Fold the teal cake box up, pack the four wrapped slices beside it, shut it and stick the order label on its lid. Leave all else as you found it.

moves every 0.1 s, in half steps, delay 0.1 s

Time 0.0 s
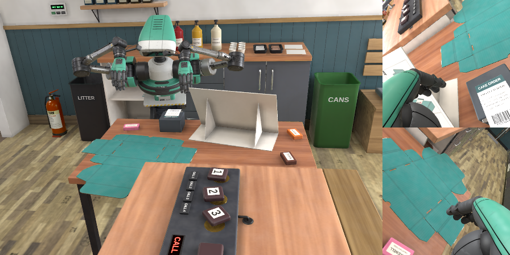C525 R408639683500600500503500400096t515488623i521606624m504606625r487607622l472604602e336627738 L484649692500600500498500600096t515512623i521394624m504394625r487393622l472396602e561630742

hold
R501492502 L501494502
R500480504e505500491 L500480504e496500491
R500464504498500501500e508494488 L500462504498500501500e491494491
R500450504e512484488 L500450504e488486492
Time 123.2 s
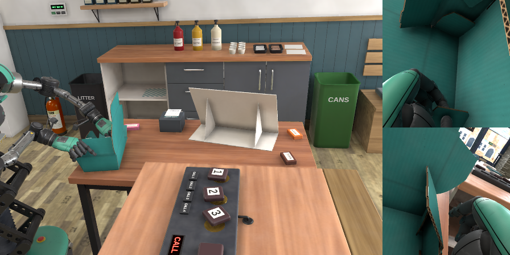C525 R379681572540591514590464476072t515488623i516605624m506544575r490540567l479539560e332643485 L401694621548587507450521584000t516466607i519451608m506454560r490457556l478458551e305640692

R538496511494480492500
R527496512496474491500
R519498513496468491500
R513500514495464494500t501502501
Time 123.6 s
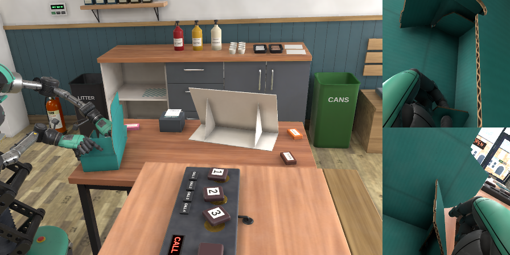C525 R385679575543588517590457492073t514486622i516605624m506544575r490540567l479539560e333640484 L401694621548587507450521584000t516466607i519451608m506454560r490457556l478458551e305640692

R511504515496466502500t501503501
R511508515496468511500e498472481
R514512516496470520500t501504502
R516514515496474526500t501504502i502501500
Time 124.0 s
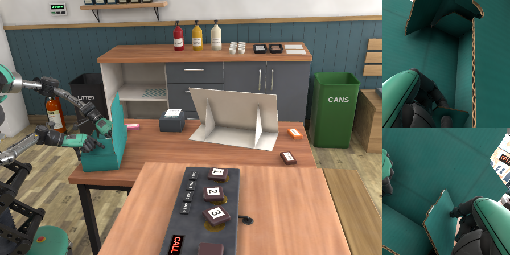C525 R386680578536590524590460516073t515486622i514605624m506544575r490540567l479539560e331635479 L401694621548587507450521584000t516466607i519451608m506454560r490457556l478458551e305640692

R513510509498484519500
Rt501504501
Ri503502500
Ri504502500
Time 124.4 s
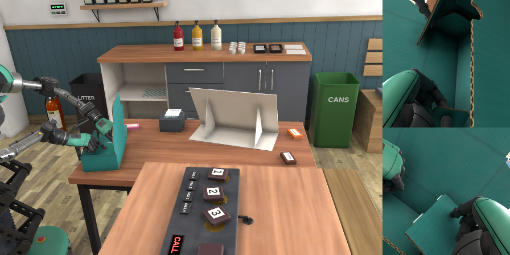C525 R386681579526593525592468525072t516487623i513605624m506544575r490540567l479539560e332631478 L401694621548587507450521584000t516466607i519451608m506454560r490457556l478458551e305640692

Rt499504502i504502500
Ri504503500
Ri504502500
hold
hold
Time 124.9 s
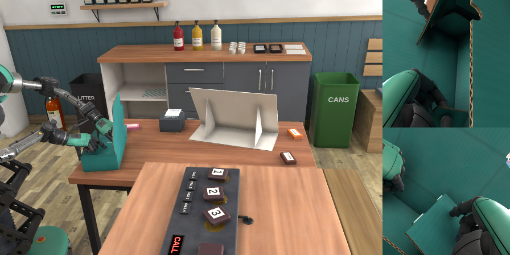C525 R386681579525593525592468525073t515487623i515606623m506544575r490540567l479539560e332632478 L401694621548587507450521584000t516466607i519451608m506454560r490457556l478458551e305640692

R511514504498500519500t500505501
R513520505497500532500
R511522504498500538500t500504501i502499500
R503522503500504539500i501499500
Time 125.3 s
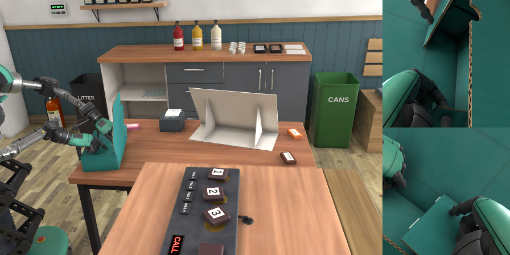C525 R386682580516596524594478525071t514489623i517607623m506544575r490540567l479539560e333630480 L401694621548587507450521584000t516466607i519451608m506454560r490457556l478458551e305640692

R498520501500510539500t501502501e516486515
R493520499500514539500t501499500i500497501e516488517
R490520498499516536500t500497499
R488524497497516532500t500497499i498492503
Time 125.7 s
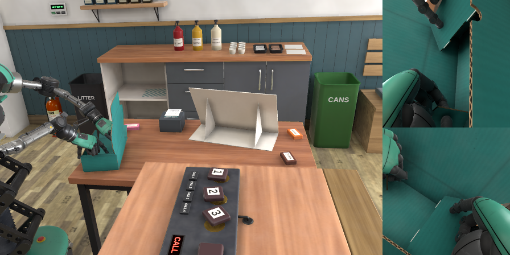C525 R385684580494597524598502519071t515491624i518612621m506544575r490540567l479539560e336627482 L401694621548587507450521584000t516466607i519451608m506454561r490457556l478458551e305640692

R488528497497510523500t500497499i498490503
R489532496i498489504
R493532494i497489503
Ri497491502r500500499 L495552494
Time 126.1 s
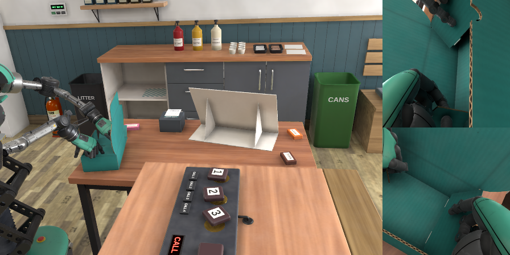C525 R382686580483595525598514513072t515488623i518606623m506544575r490540567l479539560e337628484 L401694621548587507450521584000t516466607i519451608m506454561r490457556l478458551e305640692

Ri496492502m501499499
Ri497493501
Ri497494501
Ri498495501m501499498
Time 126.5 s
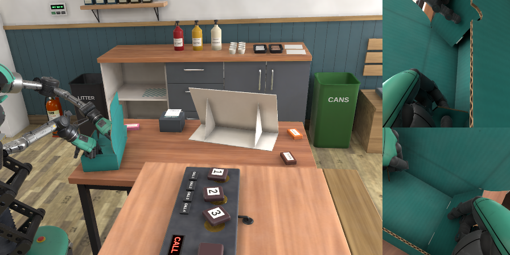C525 R382686580484596524598513513069t515488623i515599625m506544575r490540566l479539560e337628484 L401694621548587507450521584000t516466607i519451608m506454561r490457556l478458551e305640692

hold
Ri499497501
Ri500497500
Ri500498500r499501500
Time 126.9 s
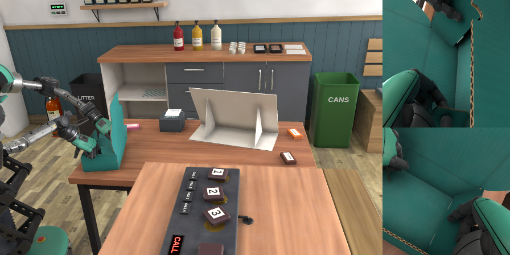C525 R382686580484596524598514513068t515487623i514596626m506544574r490540566l479539560e337628484 L401694621548587507450521584000t516466607i519451608m506454561r490457556l478458551e305640692

Ri500499500
R497524493499504507500i500501500
R497528495487508506500
R498530496473512504500i500501500
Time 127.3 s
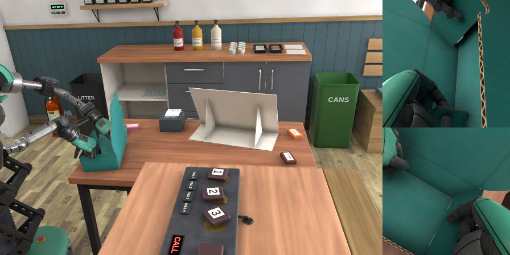C525 R382686580484596523598513513067t515487623i515595626m506544575r490541566l479539560e337628484 L401694621548587507450521584000t516466607i519451608m506454561r490457556l478458551e305640692

R497532499466514502500i500502499
R498532501463514501500
R498530501463514501500i498504499e533496562
R497530499464514499500m501498498r500499501
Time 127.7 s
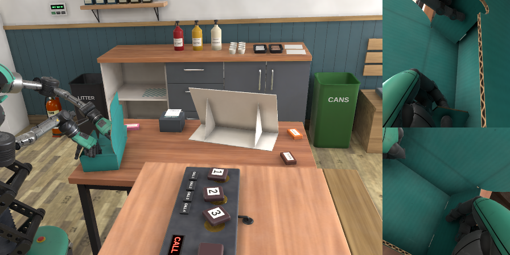C525 R382688580489599500599511502067t515487623i517594626m506544574r490541566l479539560e343628494 L401694621548587507450521584000t516466607i519451608m506454561r490457556l478458551e305640692

R497528497466514498500 L495546494
R497528497466516498500i496504498 L495540494
R497526499469518494500i496505498 L495534494
R497526499475516494500i495505498r500498501 L497528493
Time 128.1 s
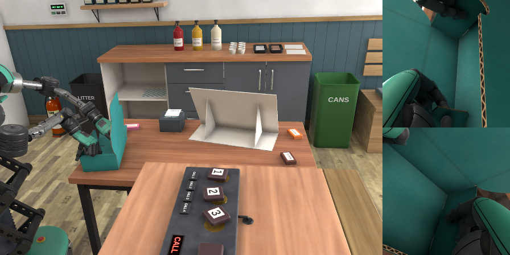C525 R383690579493597477599506491067t514486622i518594626m506543574r490541566l479539560e349626507 L401694621547588507450520584000t516466607i519451608m506454560r490457556l478458551e305639692

R495528498485512496500t502502501 L497522493
R495530498t504504502i494505499m501500500 L498516492
R497534497496506500500t507505502r500498499 L498510492
R496540495t509507503i494504498r499497499 L498506492
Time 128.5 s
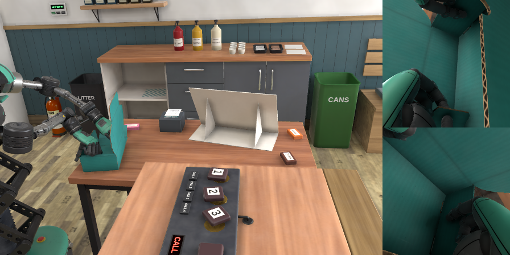C525 R383690579494595470599502487070t509484621i517595627m507543573r490541567l479539560e350627513 L401693621547588508450519584000t517466607i519451608m506454561r490457556l478458551e305639692

R496544495t510507503i494505498 L498506492
R494548496i493506497r499497499
Rt507504501m500501501 L501506488
Ri492508497
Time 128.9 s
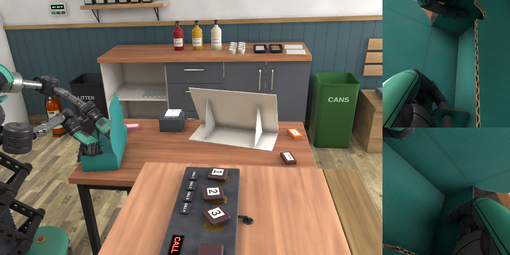C525 R383691579496596471599500487064t516489623i517593627m507542573r490541566l479539560e350627513 L401693622546588508449519584000t517466607i520452608m506455561r490457556l478458551e305639692

Rm500501502
Rt502500500i491508497m500502502
hold
Rt500499500i490508497m500502502r499496500
Rt499500500
Rm500502503
Rt499502500i489508497m500503503r499496501
Rt499502500i489509496
Rt499502500i488509496m500503503r498495501
Rt499501500
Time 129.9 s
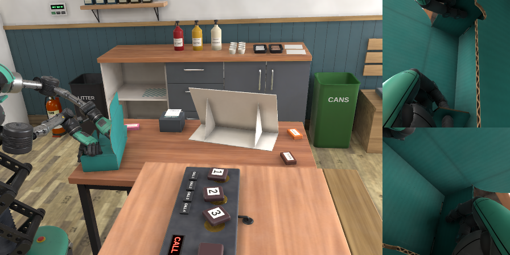C525 R383691579497596471599499487062t517491623i517593627m506543573r490541565l479539560e350627513 L401693622546588507449519584000t517466607i520452608m506455561r490457556l478458551e305639692

R492540497494506507500i487510496
R493524494490506507500t499500500
R493516494489506505500t499497500i486510495m500503504r499495499 L500506491
Rt499496500m500502502r499496499
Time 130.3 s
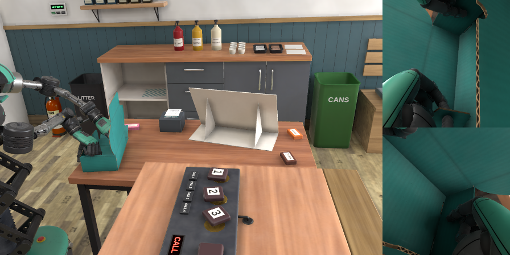C525 R383690579496595468599500487063t516492623i515595626m506545576r490538568l479539560e350627513 L401693621546588507450520584000t517466607i520452608m506455561r490457556l478458551e305639692

R495520494i488509495m500499499r499497499
R497524493t501499500m500498498r499498499e501502511
R498526492i493502498m500498498r500500499 Lt502485488
R498526492i495499499r500501499
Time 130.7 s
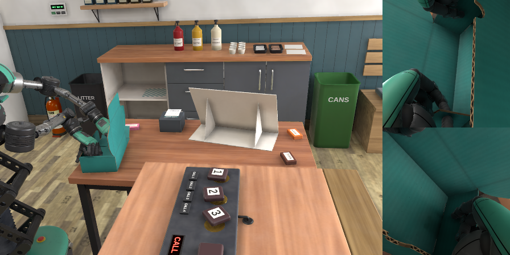C525 R382691579495594466599500486073t513486622i510604623m506544575r489534567l479539560e350627515 L401693621546588507450520584000t517466607i520452607m506455561r490457556l478458551e305639692

R498528492501504502500t504502501i496498500r500502499
R498530490i497496500r500503499
R499532489503504503500t506503501i498496501r501503500
R499536489i498495501r501504500
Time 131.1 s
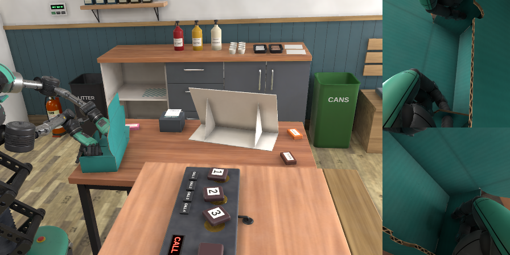C525 R382692579495594468599501486073t512486622i510603623m506544575r489536565l479540559e350627515 L401693621546588507450520584000t517466607i520452607m506455561r490457556l478458551e305639692

R499536489501504502500t507504501i499496501r500504501
R499534487t507503501i500496501r500505501
Rt509503501i503502500r500505501
Ri504506499r500504501
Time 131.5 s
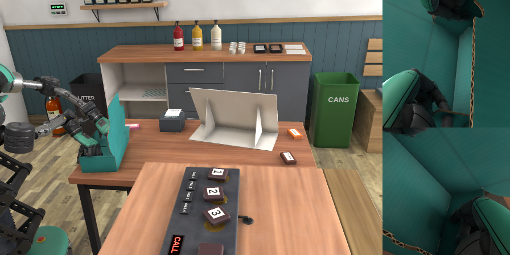C525 R382693580494595470599502486067t514489623i511598625m506544575r490539564l479540560e350628515 L401693621546588507450520584000t517466607i520452608m506455561r490457556l478458551e305639692

Rt508501500i504507499
Rt507502500r500503502
Rt505501500r500503503
Rt504501500
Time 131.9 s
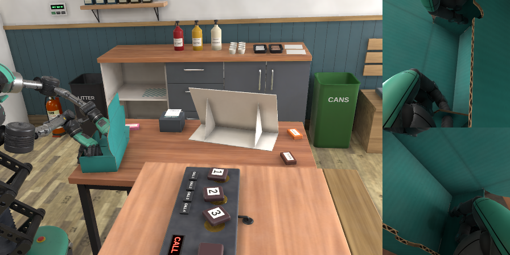C525 R382694580495595469599501486069t518491623i515606624m506544575r490541563l479540560e350628515 L401693621546588507450520584000t517466607i520452608m506455561r490457556l478458551e305639692

Rt503501501
Rr499502503
Rt506502501r499502504
Rt505503501
Rt504502500r500501504
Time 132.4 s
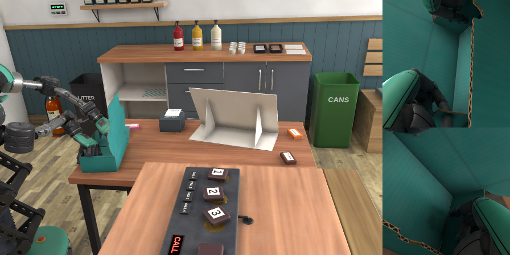C525 R382694580495595469599501487070t517490623i515606624m506544575r490542564l479539560e350628515 L401693621546588507450520584000t517466607i520452608m506455561r490457556l478458551e305639692

Rr500501504l500499500 Li504517486
Rr500501504
Rt501501500r500501504
Rt503500500
Rt502500500
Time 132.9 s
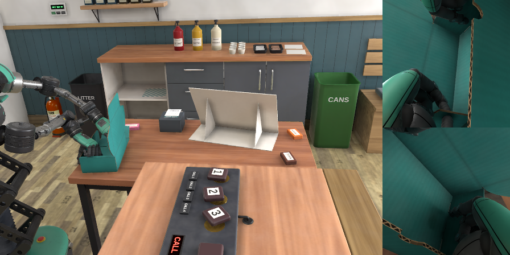C525 R382694580495595468599500486068t516492623i515606624m506544575r490540567l478539560e350628515 L401693621546588506450520584000t517466607i520452608m506455561r490457556l478458551e305639692

hold
Rt502500500
Rl502500499
hold
Rr500502502
hold
hold
hold
hold
Rr500502502l501500500
hold
hold
Lt503485487i504516487
Rl501501499
hold
Rr500502502
Rl501500500
hold
Rr500502502
Rl501499501
hold
hold
hold
hold
Rr499501502l500500501
hold
hold
hold
Rr500502501
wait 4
Rl500501500
hold
hold
Rr501501502
Rl501500501
hold
Rl502500501
hold
hold
Rl502500501
hold
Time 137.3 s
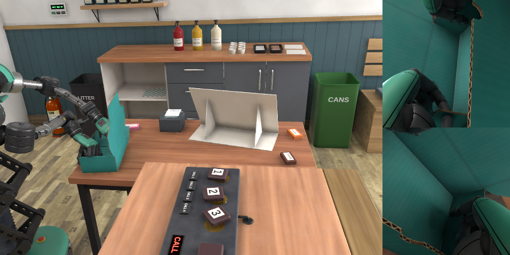C525 R382694580495595468599501487067t516492623i515606624m506544575r491540566l481539560e350628515 L401693621546588506450520584000t517466607i520452608m506455561r490457556l478458551e305639692

hold
Rr499501501l501501500
hold
hold
hold
hold
Rl502501501
hold
Rr500500501
Lt502485486
hold
hold
Rl502500501
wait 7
Rr499501501l501501501
hold
hold
Rl502501502
hold
hold
hold
hold
hold
hold
Rr500499500
hold
hold
Rl502500501 Li504516488
hold
hold
